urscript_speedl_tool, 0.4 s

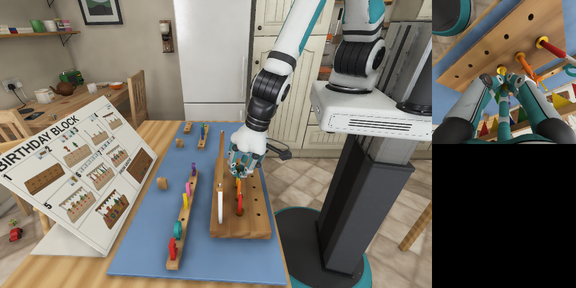R 61 371 470, -24 97 1, -97 -24 5, 6, tips 0 -10 147, 10 -3 148, 7 10 147, -7 10 147, -11 -3 147. Base. Camera 473, -1 51 86, 100 2 0

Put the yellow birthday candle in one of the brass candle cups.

speedl(in_tool([0.001, -0.002, 0.006, -0.02, 0.02, 0.00]), a=5)
rq_move(255)
set_thumb([0.000, 0.000, 0.000])
set_index([0.000, 0.000, 0.000])
set_middle([0.000, 0.000, 0.000])
set_ring([0.000, 0.000, 0.000])
set_little([0.000, 0.000, 0.000])
set_base([0.000, 0.000, 0.000])
